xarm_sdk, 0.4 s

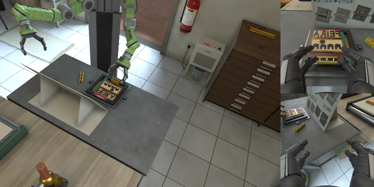R 505 -396 137, 69 40 -60, 51 -86 0, 104, tips 18 -60 147, 18 60 147, -18 59 147, -18 -60 147. L 641 108 59, 70 -41 -59, -51 -86 0, 74, tips 18 45 147, 18 -45 147, -18 -35 147, -18 35 147. Base. Camera 1597 84 1007, -66 14 -74, 6 99 14
right.set_servo_cartesian([505.4, -395.9, 137.3, 179.7, -53.1, 30.6])
right.set_gripper_position(698)
right.move_thumb(18.4, -59.9, 146.8)
right.move_index(18.4, 59.7, 147.0)
right.move_middle(-18.4, 59.4, 147.0)
right.move_ring(-18.4, -60.0, 146.8)
left.set_servo_cartesian([641.0, 108.4, 59.2, 179.9, -54.2, -30.2])
left.set_gripper_position(500)
left.move_thumb(18.4, 45.0, 146.8)
left.move_index(18.4, -45.2, 146.7)
left.move_middle(-18.4, -35.1, 146.8)
left.move_ring(-18.4, 35.3, 147.1)
base.move(0.0, 0.0, 0.0)

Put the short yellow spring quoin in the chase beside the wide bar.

right.set_servo_cartesian([505.4, -396.0, 137.3, 179.7, -53.1, 30.6])
right.set_gripper_position(701)
right.move_thumb(18.4, -60.5, 146.7)
right.move_index(18.4, 59.5, 146.8)
right.move_middle(-18.4, 59.8, 147.0)
right.move_ring(-18.4, -60.4, 146.8)
left.set_servo_cartesian([644.0, 107.3, 45.6, 179.9, -54.2, -30.2])
left.set_gripper_position(502)
left.move_thumb(18.4, 45.1, 146.8)
left.move_index(18.4, -45.4, 146.7)
left.move_middle(-18.4, -14.4, 142.6)
left.move_ring(-18.4, 14.4, 143.0)
